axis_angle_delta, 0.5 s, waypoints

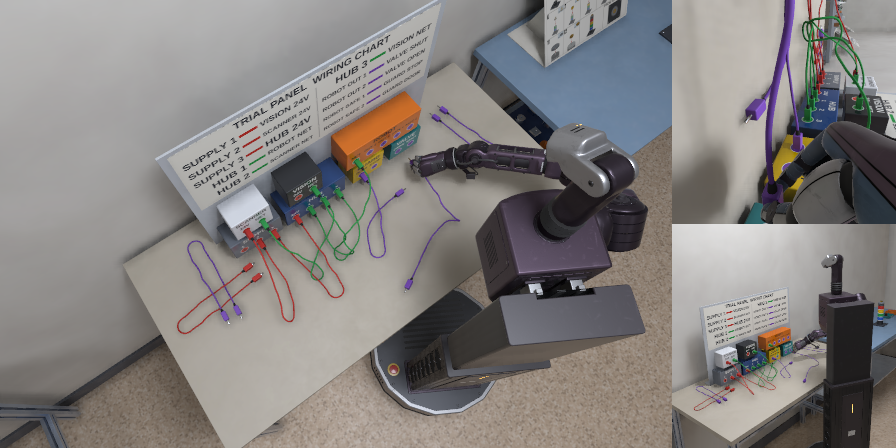R 465 112 60, 62 40 -67, -51 86 3, 3, tips 12 28 105, 13 49 106, 6 38 53, -8 35 47, -18 35 43. Base. Camera -232 409 1322, 38 -3 -92, -9 -100 -1

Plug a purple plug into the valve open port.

position: 0.9 0.6 -1.5; rotation: -0.10 -0.79 -0.61 0.6; gripper: 0.0; thumb: 0.2 1.5 -0.5; index: 0.2 -1.4 -0.5; middle: 0.0 0.0 0.0; ring: 0.0 -0.1 0.1; little: 0.0 0.0 0.0
base: 0.0 0.0 0.0
